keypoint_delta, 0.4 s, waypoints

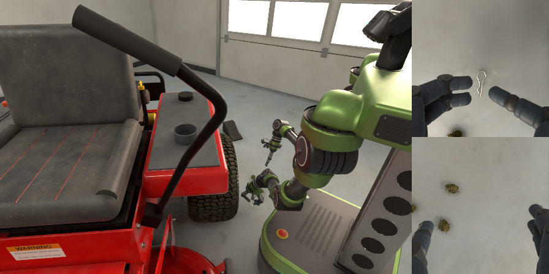R 391 961 1253, -21 93 31, 15 -29 95, 126, tips 0 -75 146, 12 74 147, -12 74 147. L 262 1109 978, 0 100 0, -94 0 33, 20, tips 0 19 130, 12 -18 131, -12 -18 130. Camera 1145, -1 54 84, 100 1 0

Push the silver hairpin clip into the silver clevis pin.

R500501500 L500503500504500499496500502t500500500i500501500m500501500
